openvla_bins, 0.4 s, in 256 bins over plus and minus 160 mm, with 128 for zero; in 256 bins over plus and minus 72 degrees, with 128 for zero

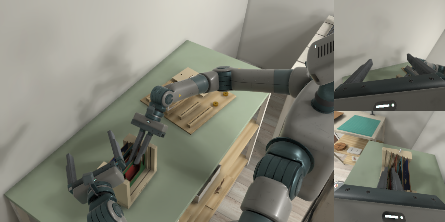R -121 182 1342, -40 92 0, -87 -38 32, 13. L -223 106 1050, -30 -59 75, 87 -49 -3, 128. Base. Camera 1223, 4 -72 -70

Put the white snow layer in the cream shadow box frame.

128 119 120 128 128 128 25 128 128 128 128 128 128 255 128 128 128
